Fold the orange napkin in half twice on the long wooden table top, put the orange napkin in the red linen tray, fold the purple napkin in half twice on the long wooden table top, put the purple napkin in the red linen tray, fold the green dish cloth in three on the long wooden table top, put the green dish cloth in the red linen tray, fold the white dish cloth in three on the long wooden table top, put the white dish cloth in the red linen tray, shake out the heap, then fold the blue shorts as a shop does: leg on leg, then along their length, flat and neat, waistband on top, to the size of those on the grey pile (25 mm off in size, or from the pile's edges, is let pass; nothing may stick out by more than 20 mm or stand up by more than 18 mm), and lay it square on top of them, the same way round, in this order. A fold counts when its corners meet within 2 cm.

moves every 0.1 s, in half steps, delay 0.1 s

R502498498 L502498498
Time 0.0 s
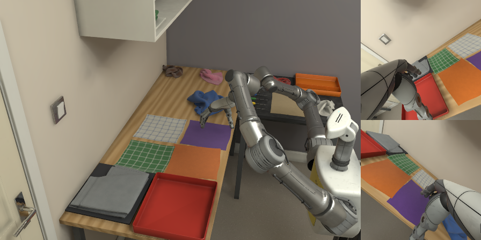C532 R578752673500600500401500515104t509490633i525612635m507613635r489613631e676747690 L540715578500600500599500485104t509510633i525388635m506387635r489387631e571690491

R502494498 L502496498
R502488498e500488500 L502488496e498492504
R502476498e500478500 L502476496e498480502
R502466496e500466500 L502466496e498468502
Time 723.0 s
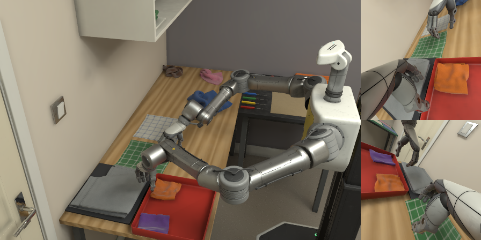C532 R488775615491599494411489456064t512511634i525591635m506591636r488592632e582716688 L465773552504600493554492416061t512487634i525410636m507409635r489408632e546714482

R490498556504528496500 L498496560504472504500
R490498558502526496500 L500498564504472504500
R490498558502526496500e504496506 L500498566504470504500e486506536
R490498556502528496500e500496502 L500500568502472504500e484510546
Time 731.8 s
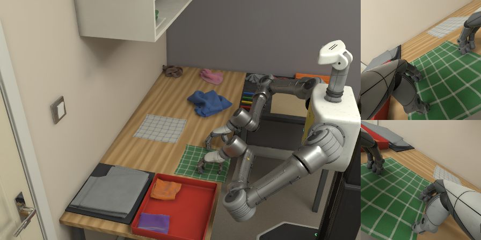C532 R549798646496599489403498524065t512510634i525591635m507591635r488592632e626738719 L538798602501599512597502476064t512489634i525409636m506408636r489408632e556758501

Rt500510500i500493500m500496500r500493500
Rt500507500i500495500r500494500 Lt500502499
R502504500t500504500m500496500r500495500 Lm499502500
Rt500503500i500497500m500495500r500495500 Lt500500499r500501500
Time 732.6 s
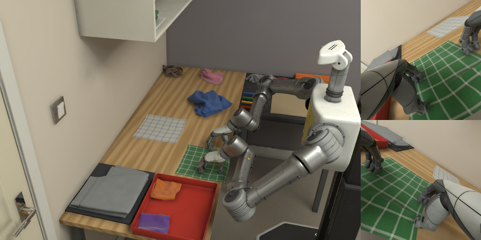C532 R550797647495599491403497525029t516532632i524574634m506580634r489579632e626737719 L538797601499599510597503476056t513486634i525414635m506413635r489414632e555756501

R502456492510500512500i501510502e486492496 L498460474496500516500t501496500i500504500m500505500r500504500
R500462486508500518500e490506492 L494462470500500520500t501496500i500503500
R498474486506500514500 L496476478502500514500t500493500i500504500
L500490490t500501500i500501500
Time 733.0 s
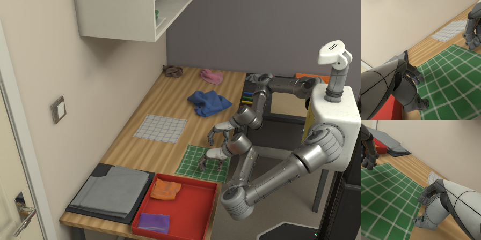C532 R549789646485599498404486524044t514521634i525581635m507581635r488582632e624736718 L537789596488599509596514476046t513481634i525419635m506418635r489418632e554753498

R500498498500500502500 Lt500501500i500499500
Lt500502500
Li500499500
L502498498
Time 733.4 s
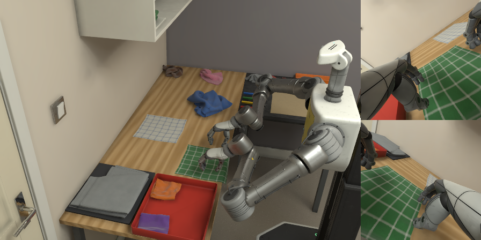C532 R549788646484599498404485524045t514520634i525581635m507582635r488582632e624736718 L536788596487599509596515476046t514480634i525419635m506418635r489418632e554753498

B497499500
B488494500
B474488500
B461482500
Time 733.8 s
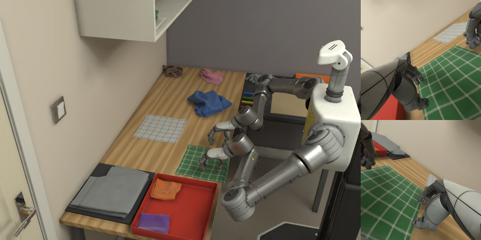C532 R551789646484599499404485524045t514520634i525581635m507582635r488582632e630736719 L539789596488599509596514476046t514480634i525419635m506418635r489418632e560753499

B454479500
B456480501
B465484501
B480491500
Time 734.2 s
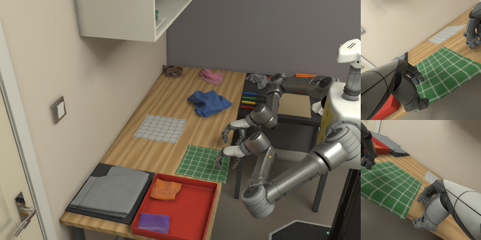C532 R573788650483599498404484524045t513520634i525581635m507582635r488582632e649736723 L561788600486599509596515476046t514480634i525419635m506418635r489418632e579753502

hold
hold
hold
hold
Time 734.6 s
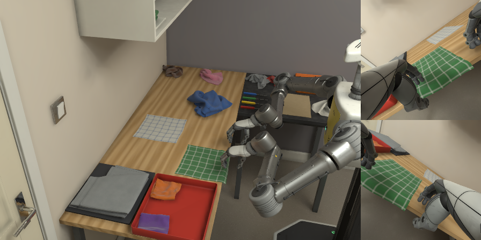C532 R574789650484599498404485524045t514520634i525581635m507582635r488582632e650736723 L562789600487599509596514476046t514480634i525419635m506418635r489418632e581753502

hold
hold
hold
hold
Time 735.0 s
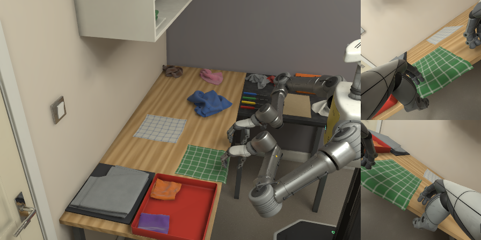C532 R576788650484599498404485524045t514520634i525581635m507582635r488582632e651736723 L563788600487599509596515476046t514480634i525419635m506418635r489418632e581753502

hold
hold
R492498496 L502498496500500502500
R482498494500500498500 L500498492500500504500
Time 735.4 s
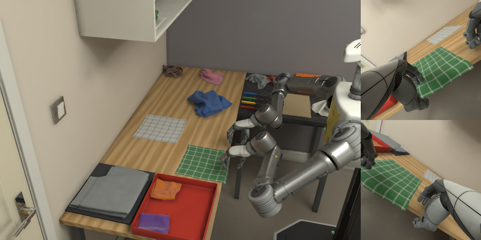C532 R575788650484599498404485524045t513520634i525581635m507582635r488582632e650736723 L563788600487599509596515476046t514480634i525419635m506418635r489418632e581753502

R470498492502500496500 L500500488500500506500
R460498492502500494500 L500500486500500508500
R452496492502500492500 L498498482502500510500
R450496490502500492500 L498498482502498510500
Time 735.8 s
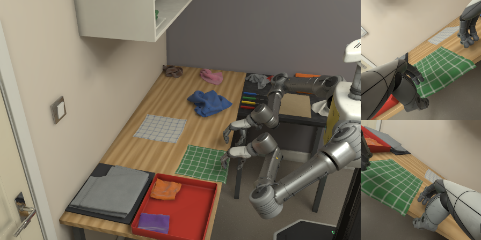C532 R568788649487599499404488524045t514520634i525581635m507582635r488582632e643735719 L562788598482598509595520476046t514480634i525419635m506418635r489418632e582753499

R448496490502500494500e454484476 L500498482500498510500
R448496492502500494500 L500500482500500510500
R448496494502500494500 L498500480500500512500
R450498494502500494500 L498498480500500512500
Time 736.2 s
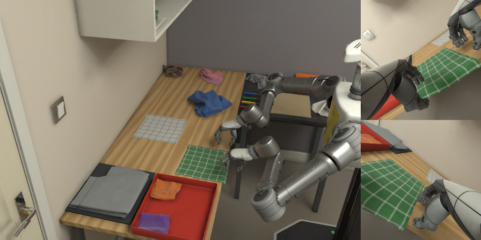C532 R557788647493600500403493524045t514520634i525581635m507582635r488582632e634732714 L561788594475596510593527476046t514480634i525419635m506418635r489418632e584754496

R446504494 L500498482500500510500
R442512496500502498500 L500500482502498510500
R446518496500500498500 L498500482502498510500e506496484
R454524496498500498500 L498500482500500510500
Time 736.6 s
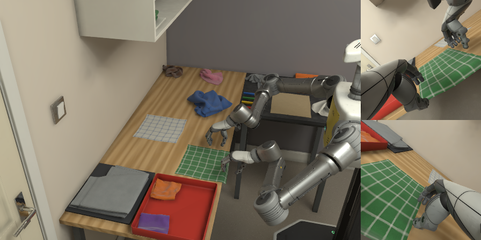C532 R545790647497600501403497524045t514520634i525581635m507582635r488582632e627733708 L561788590467594510591535477046t514480634i525419635m506418635r489418632e585754492

R474528500498500498500 L498498484500500510500
R492530500e494514488 L500498484500500510500
R500528500e498512492 L500498488500500508500
R502524500 L502500492
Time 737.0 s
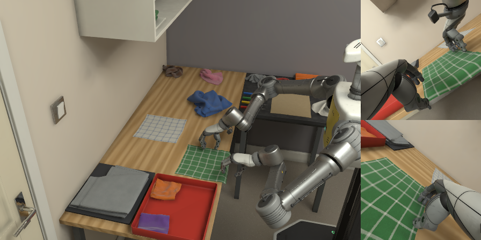C532 R539796646499600500403499524045t514520634i525581635m507582635r488582632e625735706 L560788587460591510588541477046t514480634i525419635m506419635r489418632e587753489

R502514500 L500500496500498502500
hold
hold
hold
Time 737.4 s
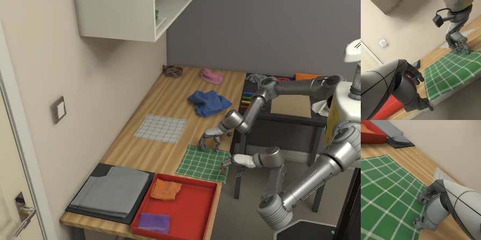C532 R539798646499600500403499524045t514520634i525581635m507582635r488582632e626736705 L559788586459591510588542478046t514480634i525419635m506418635r489418632e587754489

hold
R502502500
R498502500t500501499
R496502502
R494502502
R494502502
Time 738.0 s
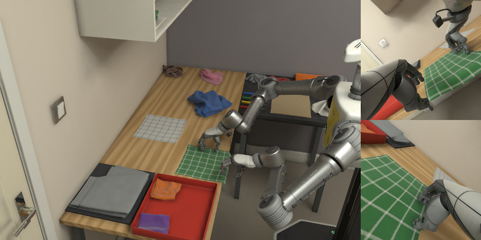C532 R539799646499600500403499524046t514519634i525581635m507581635r488582632e625736705 L559788586459591510588542478046t514480634i525419635m506418635r489418632e587754489

R492500502
R494500504
R496502504
Rt500502501
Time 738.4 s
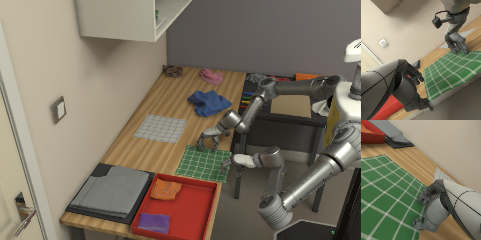C532 R537799647499600500403499524045t514520633i525581635m507581635r488582632e625736704 L559788586459591510588542478046t514480634i525419635m506418635r489418632e587754489

hold
hold
R502490500502500502500 L502500500
R504476500502500504500 L502500500502500502500
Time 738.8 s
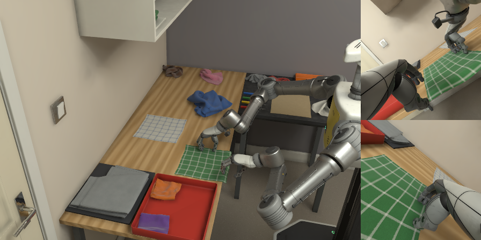C532 R537798647499600500403498524044t514521634i525581635m507581635r488582632e624735704 L559788586459591510588542478046t514480634i525419635m506419635r489418632e587754489

R508464500502500508500 L502500500502500504500
R516458500502500510500t500499500 L504500500502500506500
R532464496504500514500 L504502500502500506500
R550472492504500518500e524504522 L502502500502500508500
